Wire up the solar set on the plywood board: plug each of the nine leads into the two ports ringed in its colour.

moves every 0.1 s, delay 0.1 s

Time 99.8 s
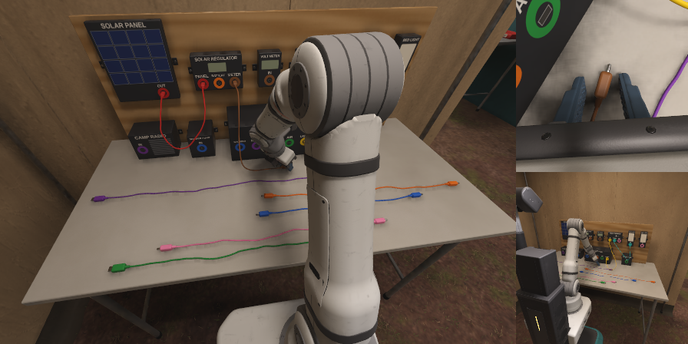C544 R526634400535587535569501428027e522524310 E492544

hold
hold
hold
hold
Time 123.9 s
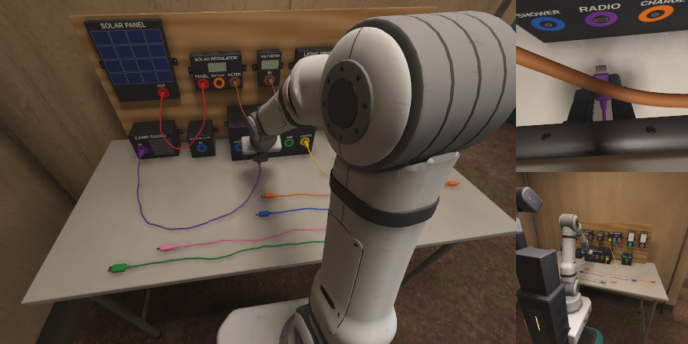C544 R500619393493587549599500513017e526517289 E492544

R500500516
R500500523
R500500524
R499499522
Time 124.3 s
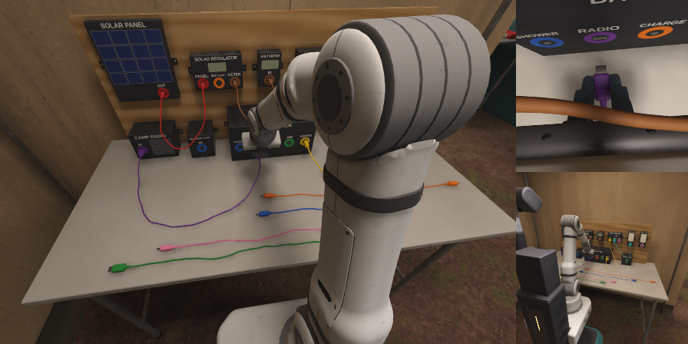C544 R500619400493587549599500513017e525519296 E492544

R498500519
R498500515
R498500512
R498500512
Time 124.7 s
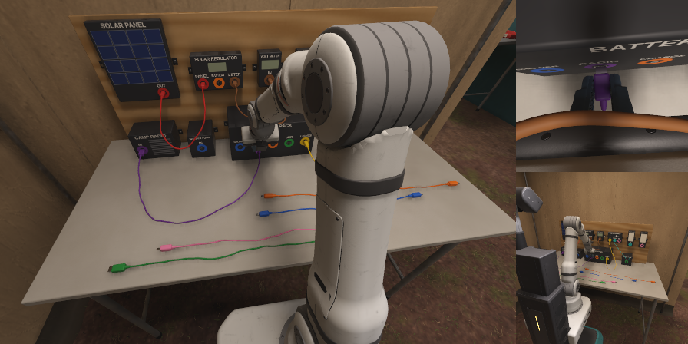C544 R500619407493587549599500513017e523520301 E492544

R498500515
R498500515
hold
hold
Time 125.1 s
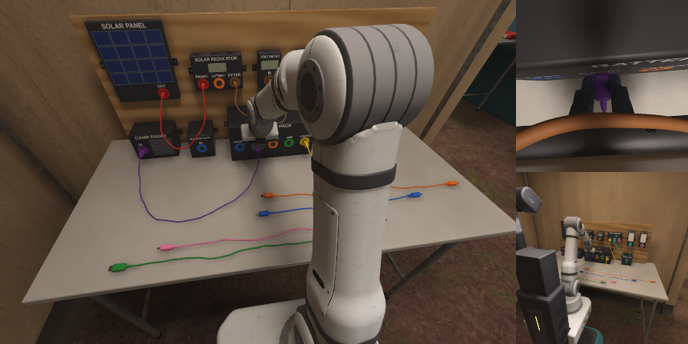C544 R499619409494588547599500513017e523521304 E492544

hold
R500500505
R500501499
R500501498
hold
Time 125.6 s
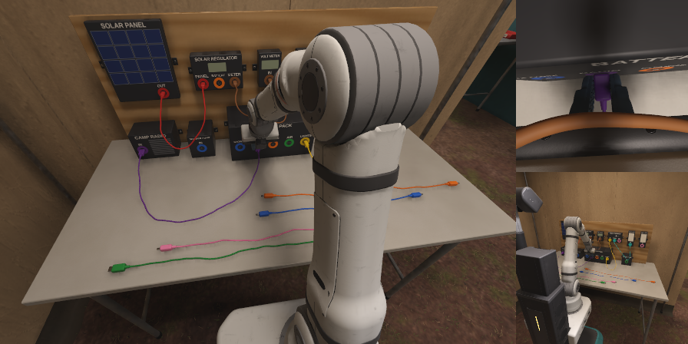C544 R500619408493586550599500513017e523521302 E492544

hold
R500500498499500500515
hold
hold
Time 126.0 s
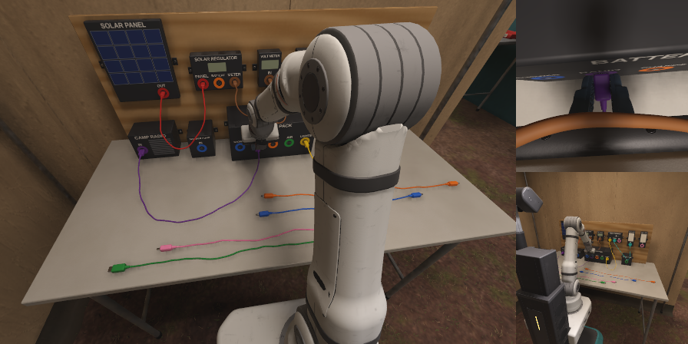C544 R500620408493587549599500513026e523520302 E492544

R500500500
hold
hold
R501494494
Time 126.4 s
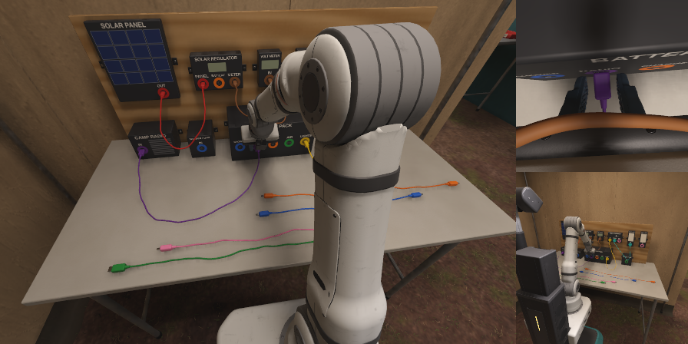C544 R500620408493587549599500513032e523521302 E492544

R503486483500499500500
R505481468501496500500
R508484455500491500500
R511490445500486500500
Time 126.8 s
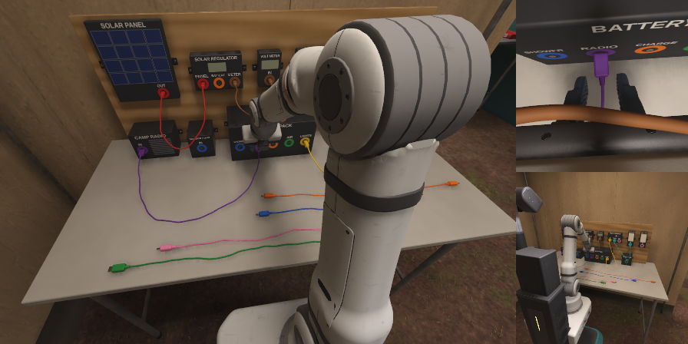C544 R501614396490586549598500519032e527517289 E492544

R513495437500482500500
R513499432500479500500
R513501429499478500500
R514502432499476500500
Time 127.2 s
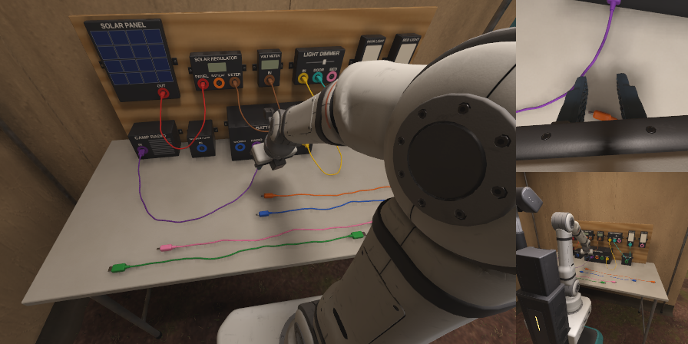C544 R506613370478586545589500545032e533515264 E492544

R514502437499474500500
R512502450499471500500
R510503465499468500500
R509505483499466500500
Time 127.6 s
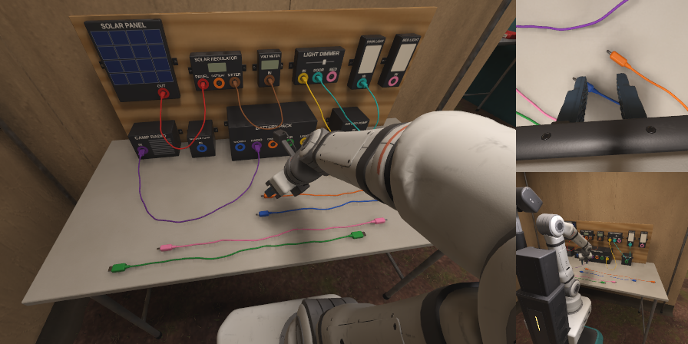C544 R511613349462586533566499575032e531517249 E492544

R508506500499465500500
R506506517499465500500
R505507530500465500500
R504507536500468500500
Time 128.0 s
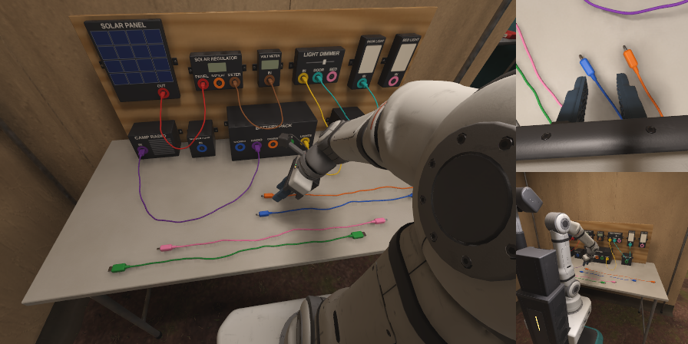C544 R514616354451587511523500597032e532515270 E492544

R503506536500473500500
R501504527500482500500
R500502513500491500500
hold
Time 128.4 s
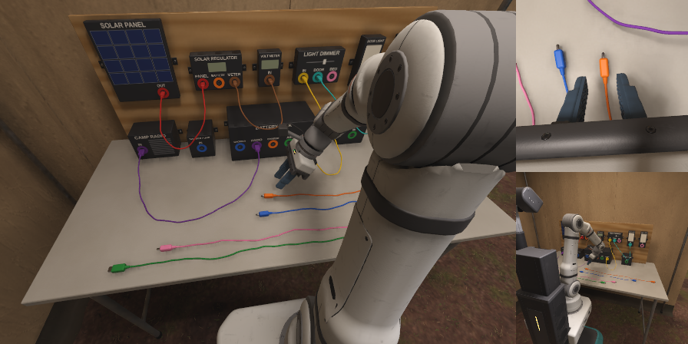C544 R515618364450587497495500600032e534517288 E492544

hold
hold
R494512500500501500500
R488523499
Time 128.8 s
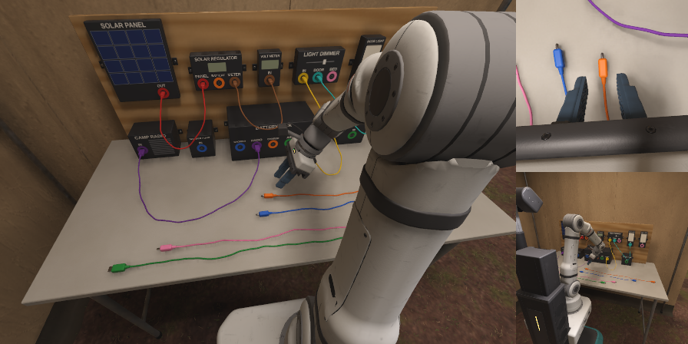C544 R514619364450587498495500600032e534517289 E492544

R485529499500501500500
R487526499
R491521499
R494517499
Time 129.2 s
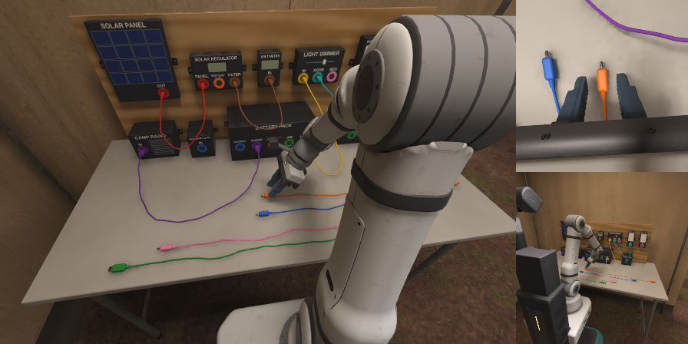C544 R509630364450587498496500600032e534518295 E492544

R497514500
R497513500
R498508500
hold
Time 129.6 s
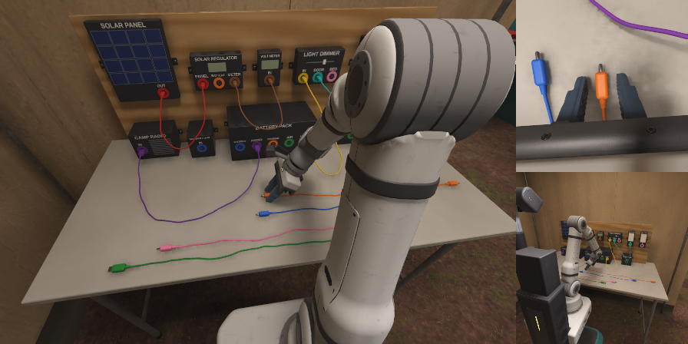C544 R508635364450587498496500600032e533519298 E492544

R500502500500500500497
R500502500500500500468
hold
hold
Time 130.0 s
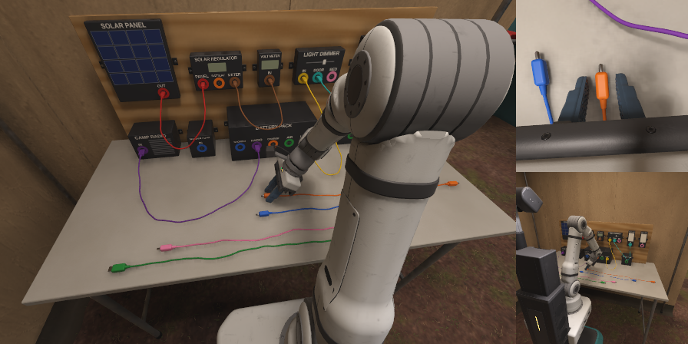C544 R508635364450587498496500600021e533519299 E492544

R499502500
hold
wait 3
R499487499500501500500
R500473497500504500500
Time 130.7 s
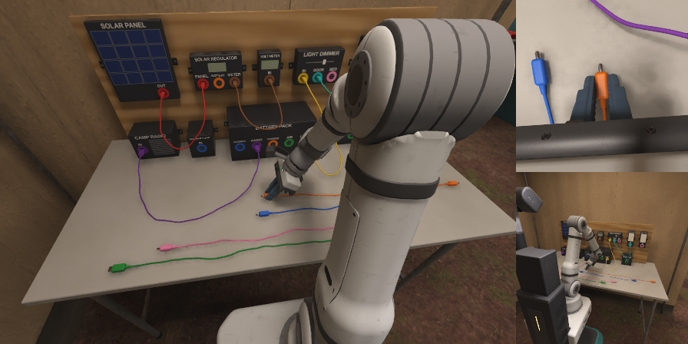C544 R508634364450587498496500600013e533519297 E492544

R504465488500512500500
R508468478499522500500
R511473472500530500500
R512479472500534500500
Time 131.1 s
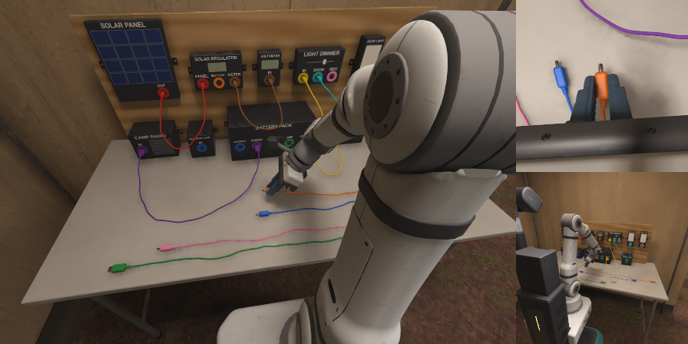C544 R510622358451587509517500598013e532515275 E492544

R511486485500535500500
R509490503499535500500
R507495524499535499500
R505499539500535499500
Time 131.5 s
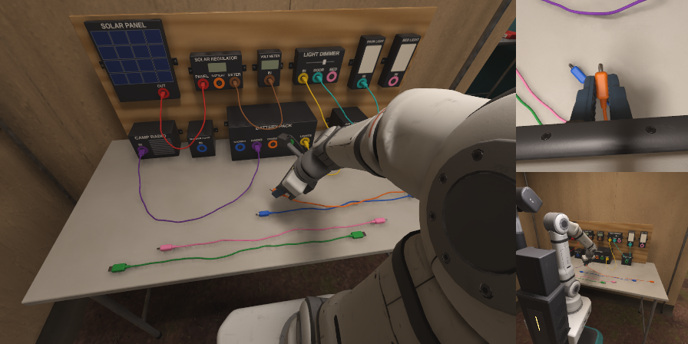C544 R514616354460587531562500579013e531515259 E492544

R504503550500534500500
R502505555500532500500
R501505557501529500500
R500506555501526500500
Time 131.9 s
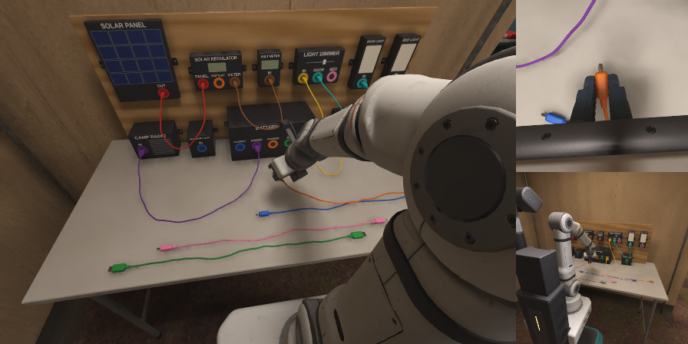C544 R515617374479587544590500543013e532515273 E492544

R500506550501522500500
R500506543500519500500
R500503527500512500500
hold
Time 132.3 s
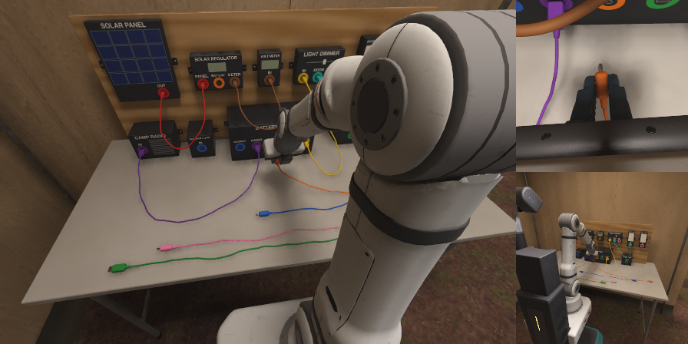C544 R515620393492587549599500515013e529517289 E492544

hold
hold
hold
R500501511
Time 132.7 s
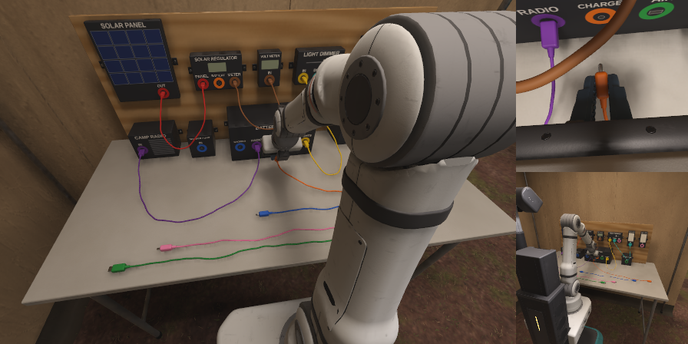C544 R515619394493587549599500513013e529517289 E492544

R500501521
R500502527
R499500524
R499500520
